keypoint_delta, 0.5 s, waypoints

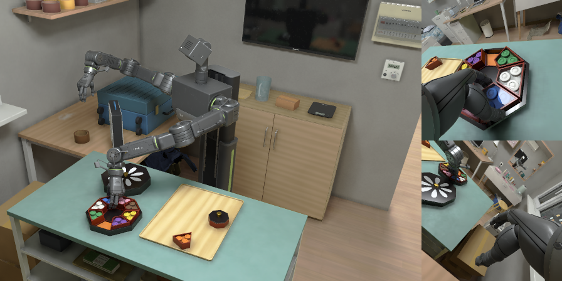R -568 841 1930, 0 100 0, -32 0 -95, 70, tips 13 -2 105, 20 80 105, 5 81 106, -8 34 55, -18 33 50. L -370 1108 1438, -29 96 6, -42 -18 89, 50, tips 13 -8 105, 20 -71 105, 5 -71 105, -9 -35 47, -18 -35 42. Base. Camera 1143, 3 48 88, 100 -6 0

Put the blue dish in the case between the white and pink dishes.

R500500500499500496502500504t500500500i500500500m500500500r500500500l500500500 L499501500499500504502502496t500502500i500498500m500498500r500500500l500500500 B500500500
